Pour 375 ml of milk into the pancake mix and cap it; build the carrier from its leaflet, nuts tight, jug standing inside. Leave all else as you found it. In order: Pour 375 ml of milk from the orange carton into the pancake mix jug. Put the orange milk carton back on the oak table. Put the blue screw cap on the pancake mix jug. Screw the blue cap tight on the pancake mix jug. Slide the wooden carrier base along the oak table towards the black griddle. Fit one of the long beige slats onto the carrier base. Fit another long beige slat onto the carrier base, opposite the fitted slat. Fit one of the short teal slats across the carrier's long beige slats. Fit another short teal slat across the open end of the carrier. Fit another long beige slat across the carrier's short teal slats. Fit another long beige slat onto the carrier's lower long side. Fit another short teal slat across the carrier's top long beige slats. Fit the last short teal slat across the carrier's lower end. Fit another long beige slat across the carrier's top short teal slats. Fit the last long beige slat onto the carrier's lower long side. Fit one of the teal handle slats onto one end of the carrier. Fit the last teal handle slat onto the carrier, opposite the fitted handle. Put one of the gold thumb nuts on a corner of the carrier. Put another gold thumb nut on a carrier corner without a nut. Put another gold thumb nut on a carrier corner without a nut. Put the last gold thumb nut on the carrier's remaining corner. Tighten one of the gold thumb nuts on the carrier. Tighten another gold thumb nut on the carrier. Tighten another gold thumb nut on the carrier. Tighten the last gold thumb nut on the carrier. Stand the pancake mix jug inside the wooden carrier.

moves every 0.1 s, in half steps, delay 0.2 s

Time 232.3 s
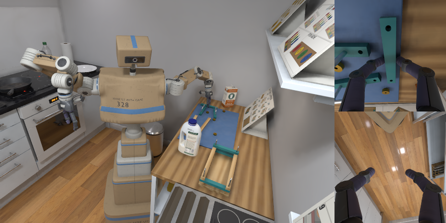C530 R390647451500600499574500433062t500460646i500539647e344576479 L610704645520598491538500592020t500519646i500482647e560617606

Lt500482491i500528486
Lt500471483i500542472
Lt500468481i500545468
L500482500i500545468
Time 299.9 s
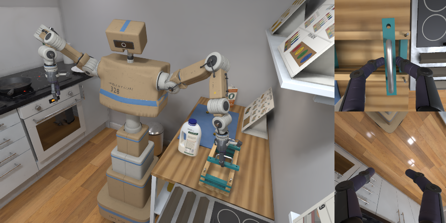C530 R355628492499600500532500405062t500460646i500539647e330557540 L582671426521597492460501408016t500516646i500484646e564561471

Lt500485494i500522490
hold
hold
L499496502
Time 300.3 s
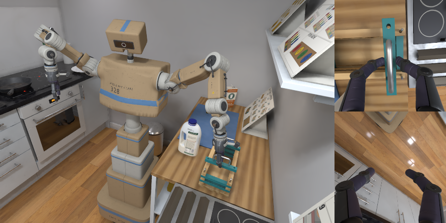C530 R355628492500600500532500405062t500460646i500539647e330557540 L581671426520598491459500409016t500516646i500484646e563561470

L498494499
hold
hold
hold
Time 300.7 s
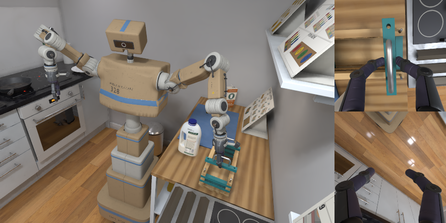C530 R355628492500600500532500405062t500460646i500539647e330557540 L581670425520598491459500409016t500516646i500484646e563561470

L493504489
L488512477
L485516472
L485514474
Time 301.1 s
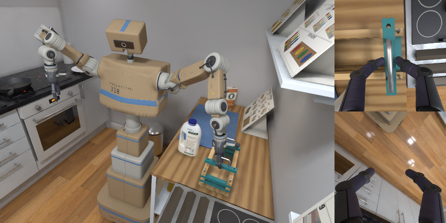C530 R355628492500600500532500405062t500460646i500539647e330557540 L580671423520598491459500409016t500516646i500484646e562561469

L490512484497502500500
L495512496
L499512502
L500512503
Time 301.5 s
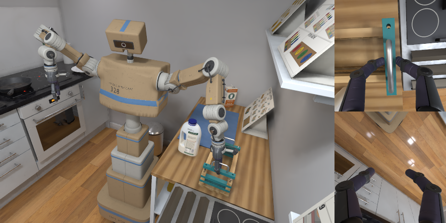C530 R355628492500600500532500405062t500460646i500539647e330557540 L578675418520598490459500409016t500516646i500484646e561565464

L500508503
hold
L497496503
hold
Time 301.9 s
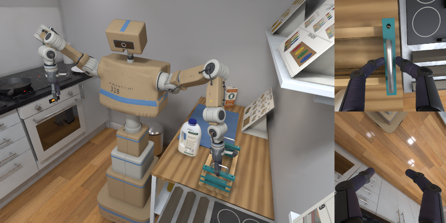C530 R355628492500600500532500405062t500460646i500539647e330557540 L578678418520597490459499409016t500516646i500484646e561567463

hold
hold
L500506503
L500514503
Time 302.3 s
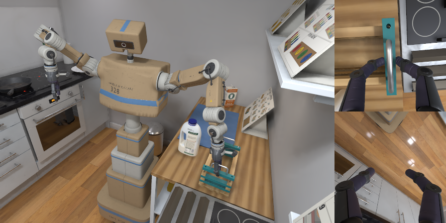C530 R355628492500600500532500405062t500460646i500539647e330557540 L578678418520597490459499409016t500516646i500484646e562567463

hold
L499502502
hold
L497496503
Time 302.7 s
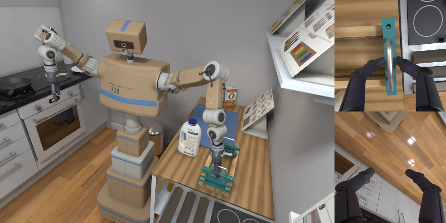C530 R355628492500600500532500405062t500460646i500539647e330557540 L578680418520597490459499409016t500516646i500484646e562568462

L497496503
L497502503
L500510503
L500512503
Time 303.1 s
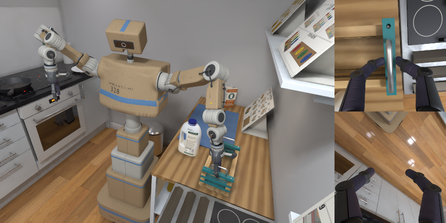C530 R355628492500600500532500405062t500460646i500539647e330557540 L578680418520597490459499409016t500516646i500484646e562569462

L500508503
L497502503
hold
hold
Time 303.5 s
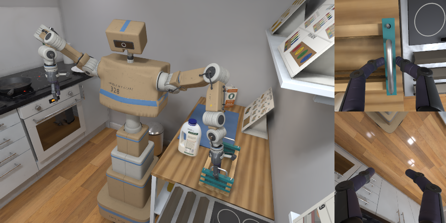C530 R355628492500600500532500405062t500460646i500539647e330557540 L578683418520597490459499409016t500516646i500484646e562570461

L500496503
Lt500489496i500517493
Lt500496499i500506498
L499494502t500501500i500499500
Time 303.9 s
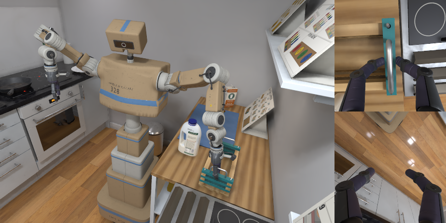C530 R355628492500600500532500405062t500460646i500539647e330557540 L578683418520597490459499409016t500516646i500484646e562571461

Lt500503500i500497500
Lt500505500i500495500
Lt500508499i500493500
Lt500506500
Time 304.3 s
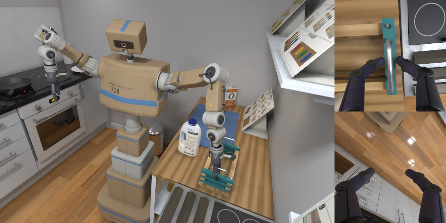C530 R355628492500600500532500405062t500460646i500539647e330557540 L578683418520597490459499409021t500519646i500481646e562570461

Lt500503500i500497501
L499492504t500503500i500497500
L499470504t500502500
L500442503i500498500
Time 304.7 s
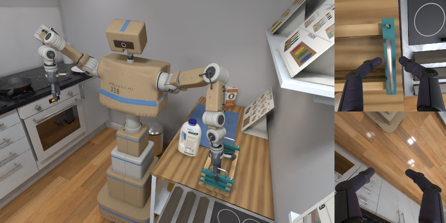C530 R355628492500600500532500405062t500460646i500539647e330557540 L578683418520597490459499409034t500525646i500475647e562570461

L499410502502498501500
L500388503503498503500e491444542
L504374508503498505500e505452556
L510380519503498505500e517466561
